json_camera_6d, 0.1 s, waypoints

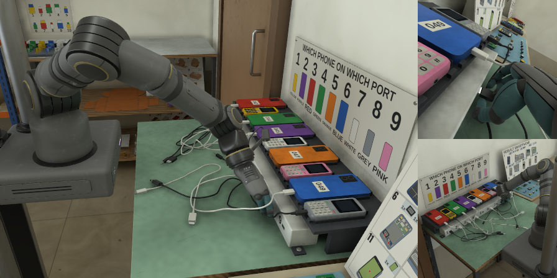R 130 157 751, 36 82 45, 14 43 -89, 14, tips 15 21 91, 14 59 91, 5 36 62. Base. Camera 502, 1 -89 -46
{"arm": {"position": [0.130, 0.157, 0.751], "rotation": [0.924, -0.380, -0.043, 0.135, 0.429, -0.893], "gripper": 0.014, "thumb": [0.015, 0.021, 0.091], "index": [0.014, 0.059, 0.091], "middle": [0.005, 0.036, 0.062]}, "base": [0.000, 0.000, 0.000]}

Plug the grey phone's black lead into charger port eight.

{"arm": {"position": [0.122, 0.158, 0.749], "rotation": [0.923, -0.383, -0.045, 0.140, 0.441, -0.887], "gripper": 0.014, "thumb": [0.015, 0.021, 0.090], "index": [0.014, 0.059, 0.091], "middle": [0.005, 0.036, 0.062]}, "base": [0.000, 0.000, 0.000]}
